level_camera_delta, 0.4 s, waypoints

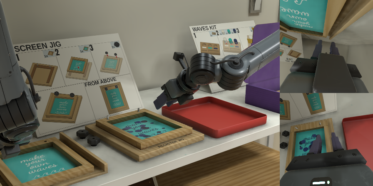R 70 362 1160, -47 64 61, 79 0 61, 34. L -338 379 854, -47 60 64, -81 0 -59, 30. Base. Camera 450, 0 27 96, 100 1 0

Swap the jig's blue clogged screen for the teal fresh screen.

R500544501501500499500 L507545501500502500500 B500500500
